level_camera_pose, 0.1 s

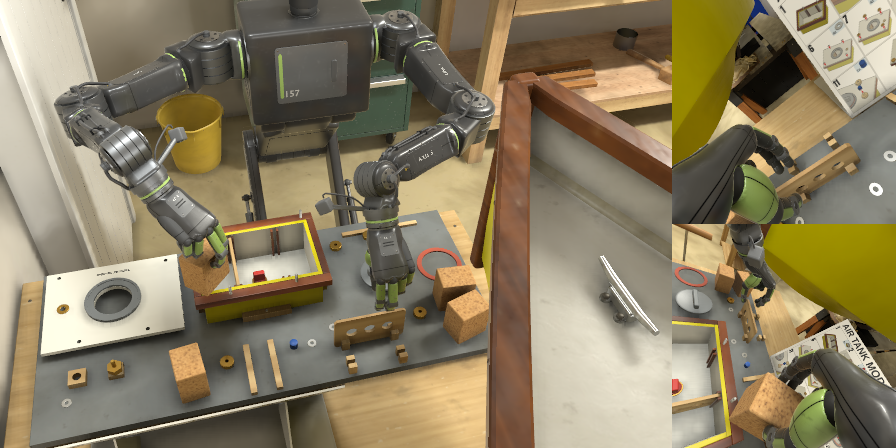R -228 846 789, 1 100 0, 88 0 -48, 48, tips 15 15 124, 23 78 126, 6 78 126, -10 43 56, -22 42 50. L 90 959 787, 0 100 0, -25 0 97, 30, tips 15 -24 124, 24 -69 126, 6 -69 125, -10 -40 66, -21 -39 59. Base. Camera 1095, 1 70 71, 100 -1 0
R443711447501600500588500452048t500500500i500500500m500500500r500500500l500500500 L523740447500600500475500597030t500500500i500500500m500500500r500500500l500500500 B500500500

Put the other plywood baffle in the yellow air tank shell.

R440711445500600500588500452033t501519497i499490499m500490498l501499500 L522741445500600499475501597025t500498500i500501500m500501500l501500501
